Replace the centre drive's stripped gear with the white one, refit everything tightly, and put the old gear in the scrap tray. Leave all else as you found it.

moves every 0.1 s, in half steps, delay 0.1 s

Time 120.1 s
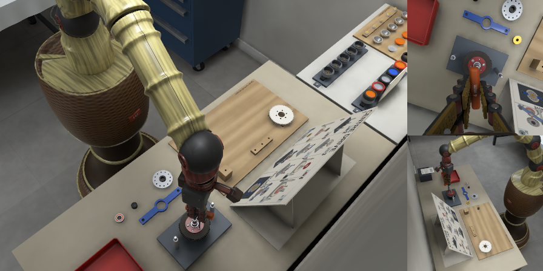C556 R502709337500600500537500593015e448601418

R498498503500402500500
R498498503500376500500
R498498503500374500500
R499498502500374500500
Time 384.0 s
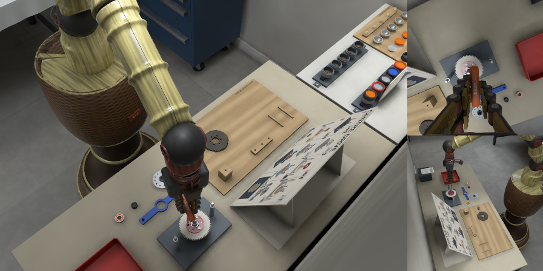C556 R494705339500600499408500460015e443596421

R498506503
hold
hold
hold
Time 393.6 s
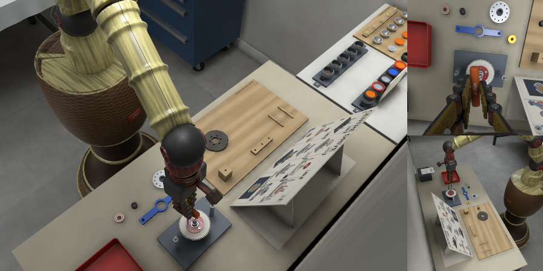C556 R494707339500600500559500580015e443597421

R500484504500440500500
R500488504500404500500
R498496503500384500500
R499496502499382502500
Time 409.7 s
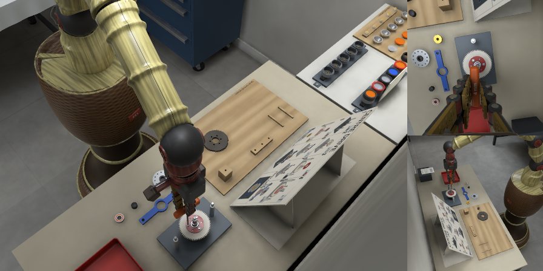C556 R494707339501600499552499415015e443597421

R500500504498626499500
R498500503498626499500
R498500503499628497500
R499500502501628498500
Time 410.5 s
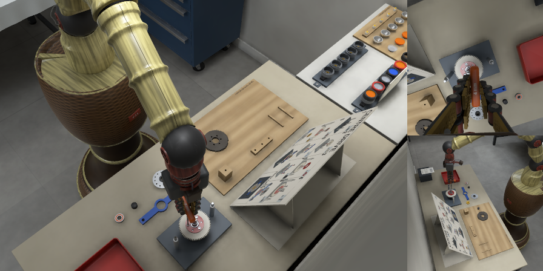C556 R494707339500600500403500476015e443597421

R498500503498628499500
R498500503499626497500
R498500503499626497500
R499500502501628498500
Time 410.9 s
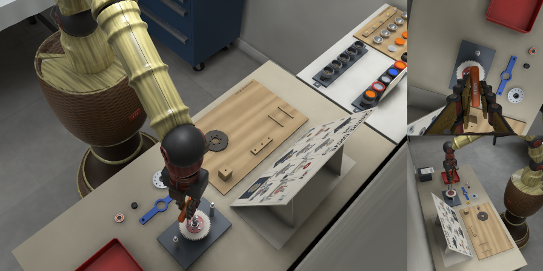C556 R494707339500600499420501560015e443597421

R501500503500628500500
R501500503500628500500
R500500504498626499500
R498500503499626497500
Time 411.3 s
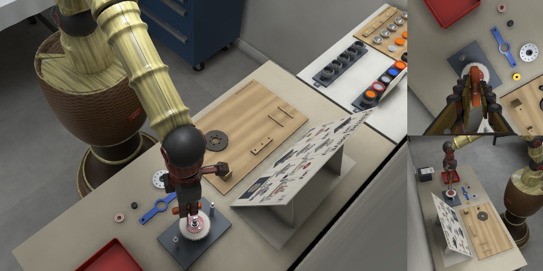C556 R494707339500600500497500600015e443597421

R498500503499618497500
R499500502500578500500
R501500503500534500500
hold
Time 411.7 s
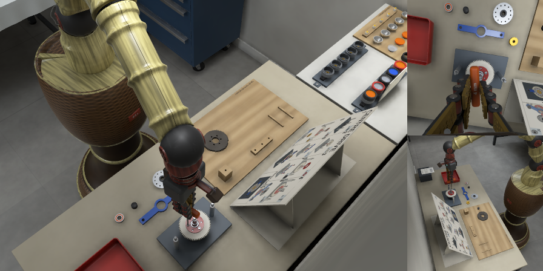C556 R494707339500600499558500582015e443597421

hold
R498492503500490500500
R498484503500474500500
R498484503500438500500
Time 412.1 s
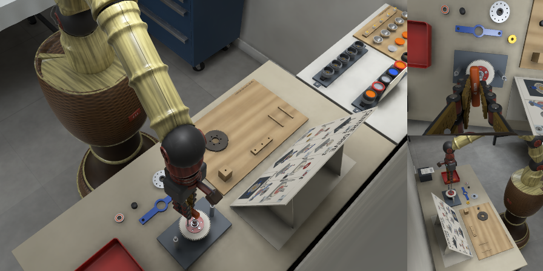C556 R494707339500600499559500581015e443597421

R498488503500404500500
R500494504500386500500
R501496503499382502500
R501498503499380502500
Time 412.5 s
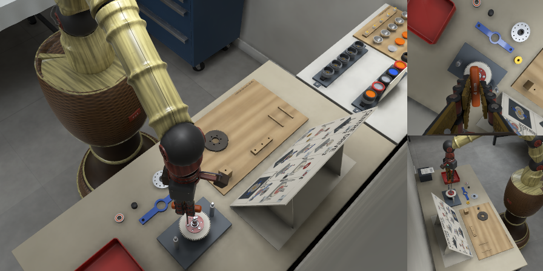C556 R494705339500600500504500600015e442596421

R498498503499380502500
R498496503502380501500
R498496503502382501500
R499496502500382500500
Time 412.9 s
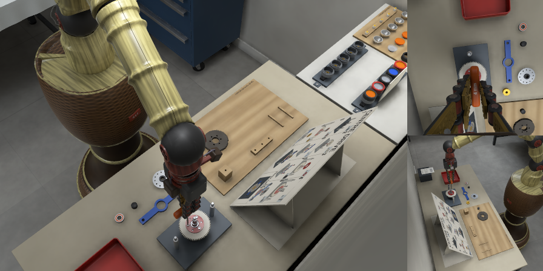C556 R494706339500600499428500569015e442596421

R498498503500380500500
R498496503499380502500
R500496504499380502500
R501496503499380502500
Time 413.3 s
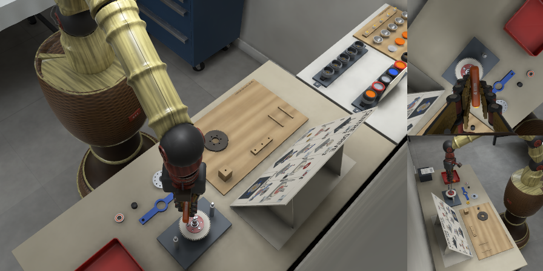C556 R494706339500600499402500482015e442596421

R501496503499380502500
R499496502500380500500
R499496502500380500500
R499496502499382502500
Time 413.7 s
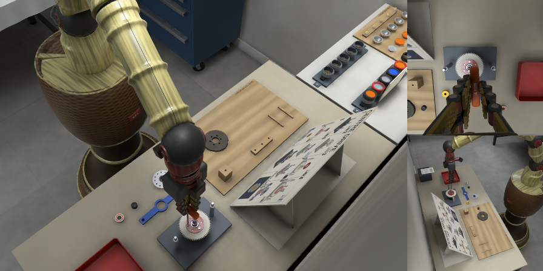C556 R494706339500600499440500420015e442596421

R500496504499382502500
R500498504499380502500
R500498504499380502500
R499496502499380502500
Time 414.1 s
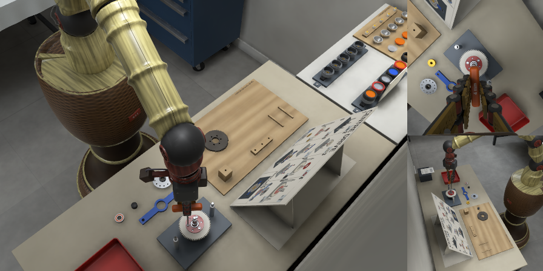C556 R494706339500600499520499402015e442596421

R499496502502380501500
R499496502502380501500
R500498504500386500500
R500498504498410499500
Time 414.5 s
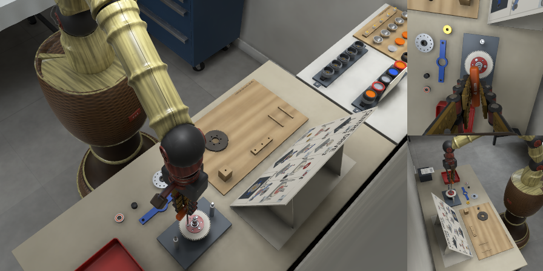C556 R494706338500600500591500460015e443596421

R500498504500440500500
R501502503500470500500
R501506503
hold
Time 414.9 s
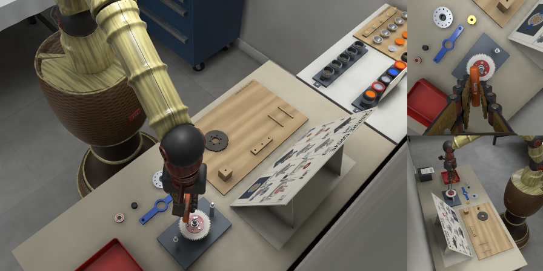C556 R494707338500600500600500496015e443597420

R498500503500500500500
hold
R498500503500500500500
R500500504500508500500
R500500504500550500500
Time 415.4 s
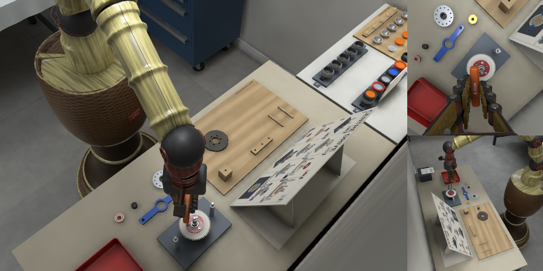C556 R494707339500600500600500496015e443597421

R499500502500596500500
R499500502501620498500
R498500503499626497500
R498500503498628499500
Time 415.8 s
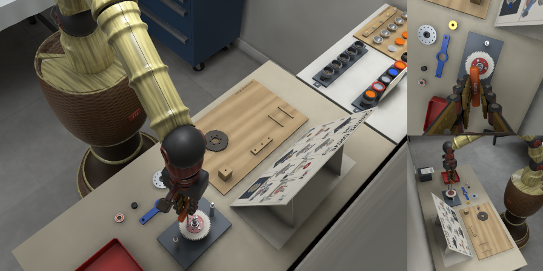C556 R494707338500600500584500446015e443597420

R498500503498628499500
R499500502501628498500
R499500502501628498500
R499500502499626497500
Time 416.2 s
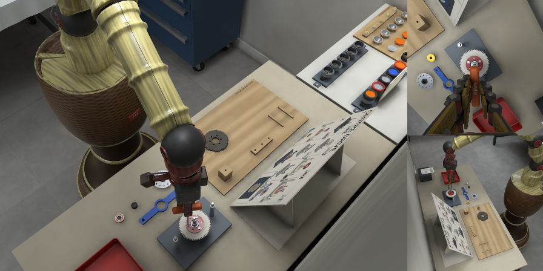C556 R494707339500600499510499401015e443597420

R498500503498626499500
R500500504498628499500
R498500503498628499500
R498500503499626497500
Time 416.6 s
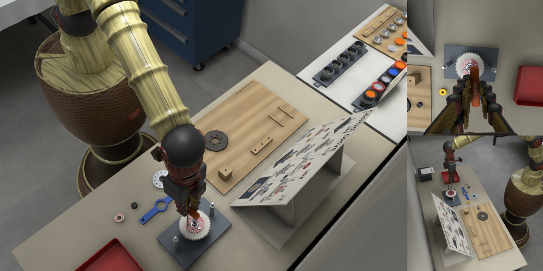C556 R494707339500600500430500429015e443597420

R498500503499626497500
R499500502501628498500
R499500502500628500500
R499500502500628500500
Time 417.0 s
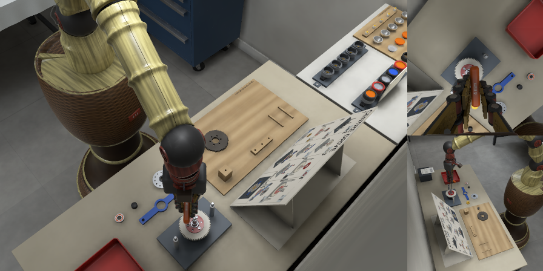C556 R494707339500600500400500510015e443597421

R498500503498628499500
R498500503498628499500
R498500503498626499500
R498500503498626499500
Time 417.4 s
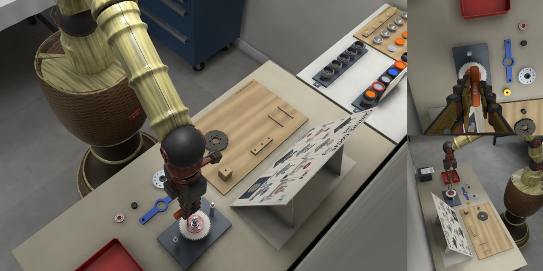C556 R494707339500600500445500583015e443597420

R498500503498628499500
R499500502500628500500
R499500502500620500500
R499500502500578500500
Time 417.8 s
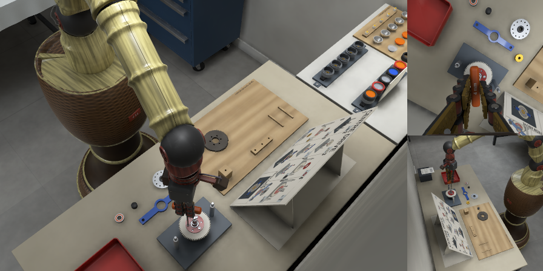C556 R494707339500600500540500592015e443597420

hold
hold
R498500503500502500500
hold
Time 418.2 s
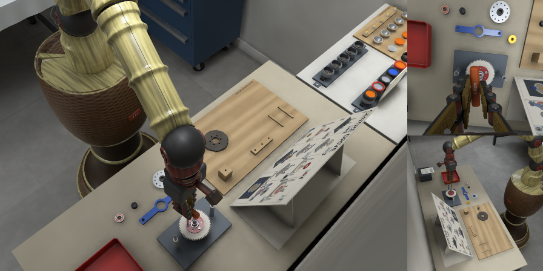C556 R494707339500600500560500580015e443597420

hold
R500492504500490500500
R500484504500474500500
R500484504500440500500
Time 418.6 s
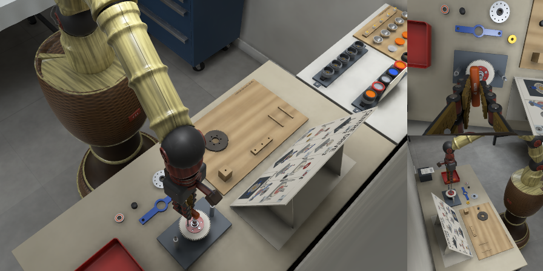C556 R494707339500600500556500583015e443597421

R498488503500404500500
R498496503499386502500
R499496502499382502500
R500496504500380500500
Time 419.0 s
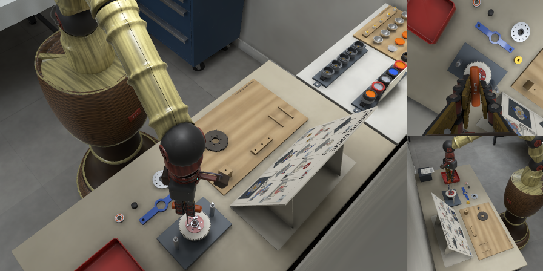C556 R494706339500600499504501600015e443596421

R498496503500380500500
R498496503500380500500
R499496502499380502500
R499496502499380502500
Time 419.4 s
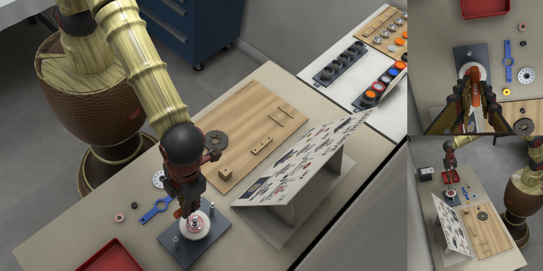C556 R494706339501600500428501569015e442596421

R500498504501382503500
R500496504501382503500
R499496502500380500500
R499496502500380500500
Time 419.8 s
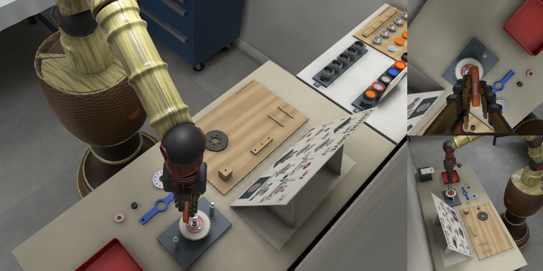C556 R494706339500600500400500492015e443596421

R498498503500380500500
R500498504499380502500
R501496503499380502500
R501496503499380502500
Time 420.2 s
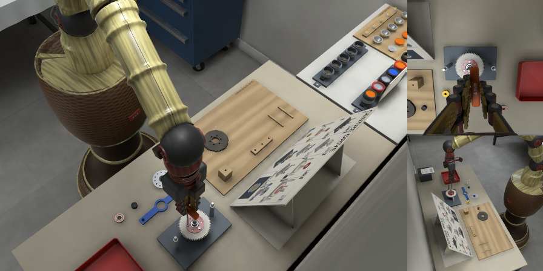C556 R494706339500600500440500420015e442596421

R499496502500380500500
R498498503500380500500
R498496503499382502500
R500496504499382502500
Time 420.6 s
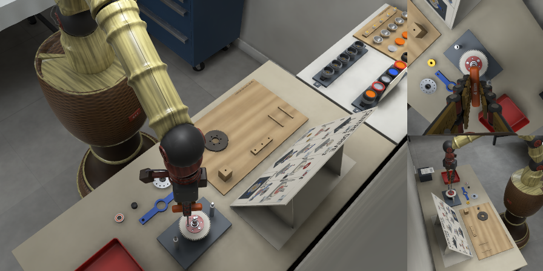C556 R494706338501600500521500402015e442596421

R501496503499380502500
R501496503500380500500
R499496502500384500500
R498498503500410500500
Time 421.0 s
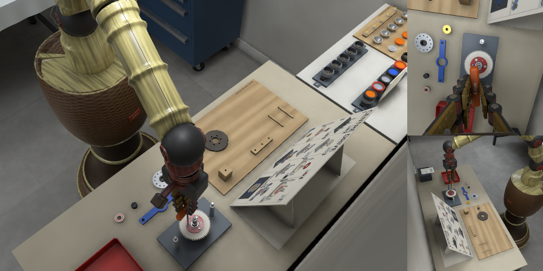C556 R494706339500600499587500450015e443596421

R498500503499440502500
R500502504500470500500
R501504503
R501504503
